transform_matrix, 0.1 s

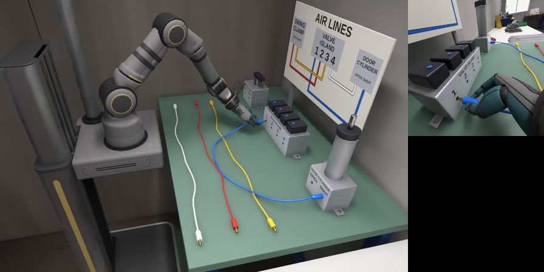R 569 51 42, 76 12 -64, 0 -98 -18, 4, tips 14 27 104, 13 50 105, 6 37 53. Base. Camera 154 -848 655, 17 80 -58, 98 -21 0
matrix: 0.650 0.003 0.760 0.569 -0.134 -0.984 0.118 0.051 0.748 -0.178 -0.639 0.042; gripper: 0.004; thumb: 0.014 0.027 0.104; index: 0.013 0.050 0.105; middle: 0.006 0.037 0.053
base: 0.000 0.000 0.000

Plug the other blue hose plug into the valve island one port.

matrix: 0.649 0.003 0.761 0.575 -0.134 -0.984 0.118 0.052 0.749 -0.179 -0.638 0.042; gripper: 0.000; thumb: 0.015 0.034 0.102; index: 0.014 0.042 0.102
